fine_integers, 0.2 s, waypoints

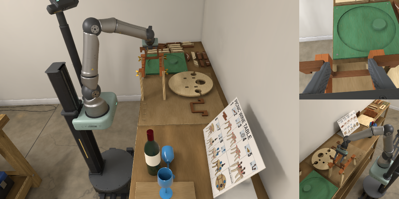R 408 415 321, 0 70 -71, 100 0 1, 63. Base. Camera 501 -976 929, -8 78 -62, 100 4 -8
40770,41474,32118,-17573,-17705,-7332,6309,0,0,0

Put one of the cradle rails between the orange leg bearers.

40770,41474,29918,-17570,-17702,-7338,7333,1,7,0
